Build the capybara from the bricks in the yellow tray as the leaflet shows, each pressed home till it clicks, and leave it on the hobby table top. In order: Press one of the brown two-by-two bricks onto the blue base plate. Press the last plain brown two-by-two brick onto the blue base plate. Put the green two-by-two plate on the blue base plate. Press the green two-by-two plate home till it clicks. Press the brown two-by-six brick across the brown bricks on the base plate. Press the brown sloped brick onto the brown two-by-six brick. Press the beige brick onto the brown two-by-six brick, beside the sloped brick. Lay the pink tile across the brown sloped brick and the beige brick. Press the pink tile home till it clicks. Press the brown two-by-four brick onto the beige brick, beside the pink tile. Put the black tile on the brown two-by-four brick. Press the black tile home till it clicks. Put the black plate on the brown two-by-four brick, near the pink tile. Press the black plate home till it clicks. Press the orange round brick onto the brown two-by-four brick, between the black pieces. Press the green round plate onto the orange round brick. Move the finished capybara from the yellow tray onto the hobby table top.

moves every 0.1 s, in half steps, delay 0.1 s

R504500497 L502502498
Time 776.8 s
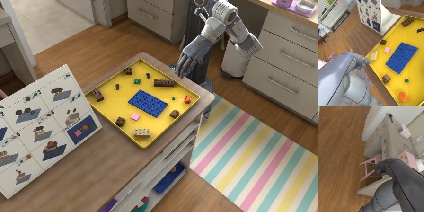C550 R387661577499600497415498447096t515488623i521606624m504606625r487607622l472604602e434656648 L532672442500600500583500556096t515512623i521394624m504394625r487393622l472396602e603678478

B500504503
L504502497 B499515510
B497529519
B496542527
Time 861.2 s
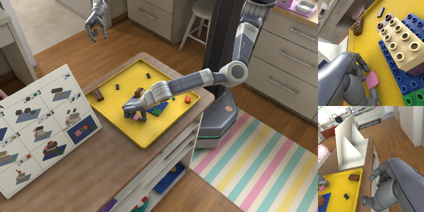C550 R431688509544557430415500447023t515520625i515573625m507544574r490541566l478539559e473625614 L476729420492598484589500455025t517481606i516426607m506457575r490460566l478461559e577678435

Li500504501
Li500505501
Li500505501
Lt501498500i501505500
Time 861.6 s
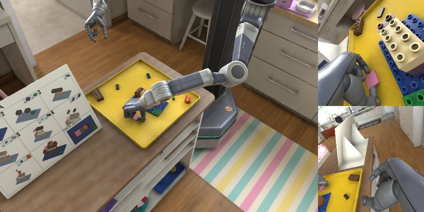C550 R431688509544557430415500447023t515520625i515573625m507544574r490541566l478539559e473625614 L476729420492598484589500455018t517476607i517430607m506457575r490460566l478461559e577678435

Lt501497500i500500501
Lt500500499i500501499m500500499r500500499
Lt500498499i501504499m500500497r500500497l501500498
Lt500497499
Lt500496499i500505499m500500497r500500497l501499497
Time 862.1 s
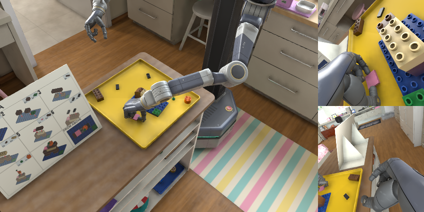C550 R431688509544557430415500447023t515520625i515573625m507544574r490541566l478539559e473625614 L476729420492598484589500455016t517476606i518433607m506457573r490460565l479461558e577678435

L504500501i500505499m500500497r500500497
L504496501m500500497r500500497l501500498
L504492499i501504499m500500497r500500497l500500498
L502484500t500499499i501503499m500500497r500500497l500500498
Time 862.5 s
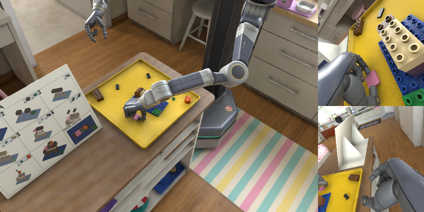C550 R431688509544557430415500447023t515520625i515573625m507544574r490541566l478539559e473625614 L476728420492598484589500455015t517475607i517433608m506457569r490460561l479460555e577678435

L503464508500502500500r500499498
L509442521i500503499m500499499r500498500l500499500
L516428542500504498500m500499500
L522426565499506496500e504466483
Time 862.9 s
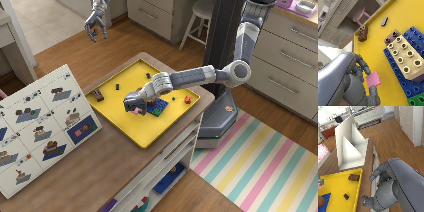C550 R431688509544557430415500447023t515520625i515573625m507544574r490541566l478539559e473625614 L477716425492598484588499453016t517475606i517433608m506456567r490459560l478459554e580675432

L526438581497506494500
L529456583497506494500
L524490567499506496500t500498499i501504498r500500499
L517518548499504496500i501505498m500500499l500500499
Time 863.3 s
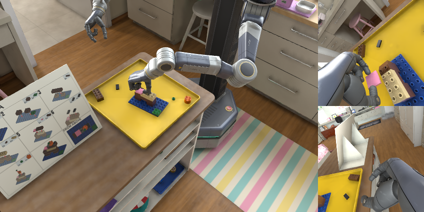C550 R431688509544557430415500447023t515520625i515573625m507544574r490541566l478539559e473625614 L482707442495598482586495449016t517475606i517433608m506456567r490459560l478459554e583672430

L510520525i501504498m500500498r500499498l500500498
Lt499499499i500503499m500500499r500499499l500500499
Lm500500501r500500501l501500501
L502502500
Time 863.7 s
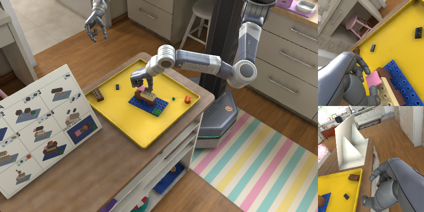C550 R431688509544557430415500447023t515520625i515573625m507544574r490541566l478539559e473625614 L483709445496598482586494449016t517475607i517433608m506456565r490458558l478459553e583674431

Lm500500502
hold
L502502500506500499500
L502504498517500495500
L502504498527498494500
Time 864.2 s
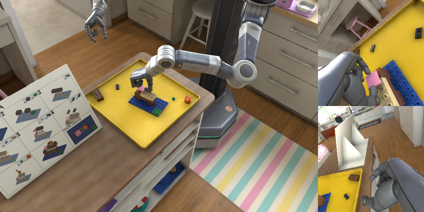C550 R431688509544557430415500447023t515520625i515573625m507544574r490541566l478539559e473625614 L483709445496599484586495448016t517475606i517433608m506456568r490458560l479459554e583674431

L502504498529498494500
L502504498521500495500
L502502500510500497500
hold
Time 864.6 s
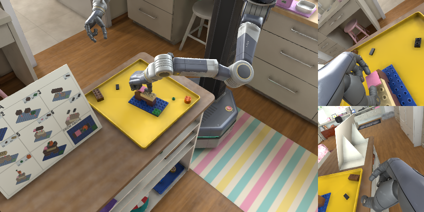C550 R431688509544557430415500447023t515520625i515573625m507544574r490541566l478539559e473625614 L483710446501600504586501449016t517475606i517433608m506456568r490458560l479459554e580675432

hold
hold
L504504497498498502500
L504508497e490492500
L504508499498500500500
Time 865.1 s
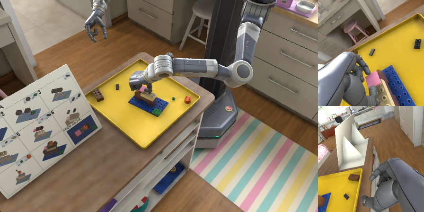C550 R431688509544557430415500447023t515520625i515573625m507544574r490541566l478539559e473625614 L483710446501600503586501449016t517475606i517433608m506456568r490458560l479459554e581675432

L504508499
L502510500
L502514500
L502516500
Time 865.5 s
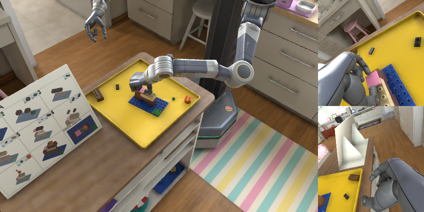C550 R431688509544557430415500447023t515520625i515573625m507544574r490541566l478539559e473625614 L483711446501600502586500449016t517475606i517433608m506456568r490458560l479459554e581675432

L504520499i501504499
L504518501t500498500m500500499
Li501505498m500500498r499500499l500500499
Lt500497500i501506498m500500497r499499498l500500498
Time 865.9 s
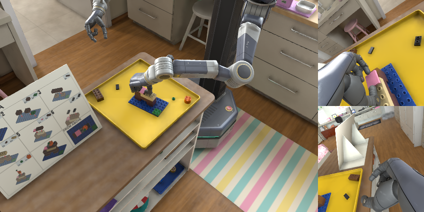C550 R431688509544557430415500447023t515520625i515573625m507544574r490541566l478539559e473625614 L483712445501600502586500449016t517475605i517432607m506456567r490458560l479459554e581676432

Lr500499497
L502514502t500496500i501508498r500499498
L502508502t501491498i502512495
L502500502i502511496
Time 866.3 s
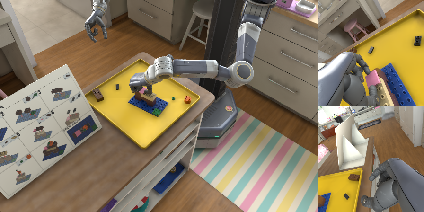C550 R431688509544557430415500447023t515520625i515573625m507544574r490541566l478539559e473625614 L483712445501600502586500449016t517475606i517432608m506456565r490457557l479459552e581676432

L504498501t500497499i500504499
Lt500501499i500499499
Lt499502499i499497500
Lt500504501i500496500
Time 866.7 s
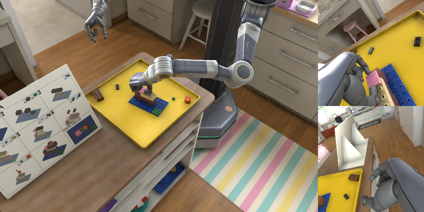C550 R431688509544557430415500447023t515520625i515573625m507544574r490541566l478539559e473625614 L483712446501600502586500449017t517476606i517432607m506456565r490457557l479459552e581676432

L502502500t499505500i499494500m500500502r500501501l500500501
Lm500501505r500502503
Lt500502500m500500506r500501503l500502505
L502500500498500502500m500500506r500503504
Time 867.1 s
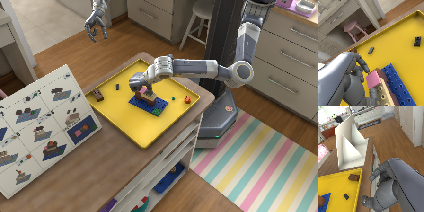C550 R431688509544557430415500447023t515520625i515573625m507544574r490541566l478539559e473625614 L483712446501600502586500449024t516480606i517426607m506457568r490459559l478459553e581676432

L502492502493500505500m500500504r500502504l500500503
L505484503485502508500m500500503l501499503
L505486503480502513500r500500502l501500502
L505494503478502513500e505490493
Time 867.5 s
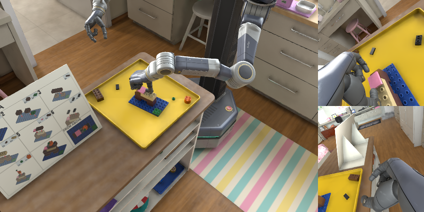C550 R431688509544557430415500447023t515520625i515573625m507544574r490541566l478539559e473625614 L483709446495600492586500449025t516481606i516426607m506456574r490461564l479460559e584676431

L505498503485502510500r500499501l500501501
Lr500499501l500500501
Lr500499501
Lt500497500i500504500r500499501
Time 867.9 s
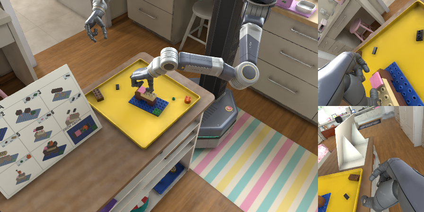C550 R431688509544557430415500447023t515520625i515573625m507544574r490541566l478539559e473625614 L483709446491599486585501448025t517481606i516426607m506456574r490460565l479461560e586675431

Lt500496500i500505500
hold
Li500505500
Lt501497500i501505500
Li501505500
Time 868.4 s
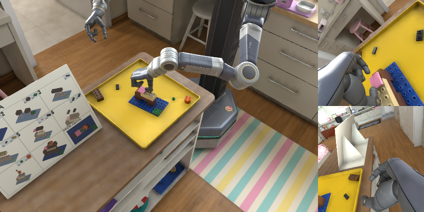C550 R431688509544557430415500447023t515520625i515573625m507544574r490541566l478539559e473625614 L483709446491599486585501448018t517477606i517431607m506456574r490460566l479461560e586676431

Lt501497500i501505500
Lt500497500i500505500
Lt500497500i500505500
Lt500496500i500505500
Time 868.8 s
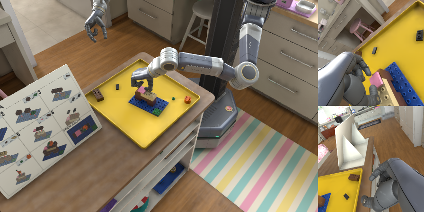C550 R431688509544557430415500447023t515520625i515573625m507544574r490541566l478539559e473625614 L483709446491599486585501448011t518473607i518438608m506456574r490460566l479461560e586676431

Lt500496500i501505500
Lt500496500i501505500
Lt500496500i500505500
Lt500496500i500505500
